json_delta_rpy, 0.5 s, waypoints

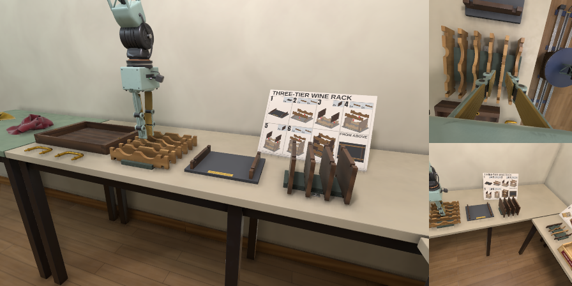R 793 11 122, 0 0 -100, -100 -2 0, 32. Base. Camera 80 -531 377, 89 32 -33, 34 -94 1

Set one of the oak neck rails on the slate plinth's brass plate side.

{"arm": {"position": {"x": -6.0, "y": 2.0, "z": -75.1}}}
